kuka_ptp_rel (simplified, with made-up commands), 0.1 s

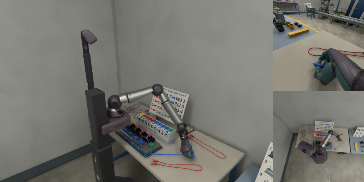R joints 29 78 -22 73 135 -36 -11, 396 -510 15, 22 -45 -87, -90 -44 0, 1, tips 18 34 106, 19 56 109, 7 44 66, -10 41 59, -21 40 53. Torso joints 803. Base. Camera -520 -1098 903, 56 77 -32, 80 -60 -4

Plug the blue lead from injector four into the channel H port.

PTP_REL {A1 0.08, A2 -0.61, A3 0.08, A4 0.38, A5 -0.14, A6 -0.10, A7 -0.21}
GRIP(0.0)
SET_thumb({thumb_x 0.5, thumb_y -1.0, thumb_z 0.5})
SET_index({index_x 0.0, index_y 1.0, index_z 0.5})
